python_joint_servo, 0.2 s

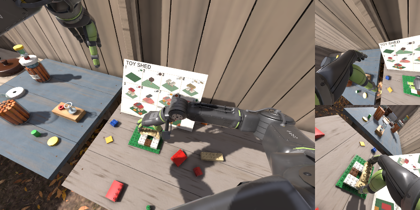R joints 45 44 -70 112 54 -52 5, 413 -75 74, 0 1 -100, 53 85 1, 89, tips 14 -4 124, 24 101 125, 6 101 125, -10 43 56, -22 41 51. L joints 104 24 -74 94 -111 97 -114, 528 56 431, 0 0 -100, -100 0 0, 96, tips 15 12 123, 21 -106 124, 4 -106 125, -13 -107 122, -28 -104 102. Torso joints 429. Base. Camera 98 -21 653, 62 -17 -77, -26 -96 0
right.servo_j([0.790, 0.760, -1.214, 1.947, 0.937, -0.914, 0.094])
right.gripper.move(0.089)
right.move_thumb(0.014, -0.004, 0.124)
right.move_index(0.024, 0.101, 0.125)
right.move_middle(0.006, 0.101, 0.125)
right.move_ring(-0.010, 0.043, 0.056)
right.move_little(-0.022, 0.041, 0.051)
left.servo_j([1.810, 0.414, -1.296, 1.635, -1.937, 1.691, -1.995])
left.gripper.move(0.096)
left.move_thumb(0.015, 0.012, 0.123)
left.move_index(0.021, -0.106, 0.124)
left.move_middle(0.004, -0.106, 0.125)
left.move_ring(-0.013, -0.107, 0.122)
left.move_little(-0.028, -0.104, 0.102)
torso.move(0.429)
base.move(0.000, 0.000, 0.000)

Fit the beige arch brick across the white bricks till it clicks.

right.servo_j([0.788, 0.758, -1.213, 1.946, 0.929, -0.915, 0.101])
right.gripper.move(0.075)
right.move_thumb(0.017, 0.047, 0.118)
right.move_index(0.022, 0.071, 0.126)
right.move_middle(0.006, 0.076, 0.124)
right.move_ring(-0.010, 0.042, 0.056)
right.move_little(-0.021, 0.041, 0.052)
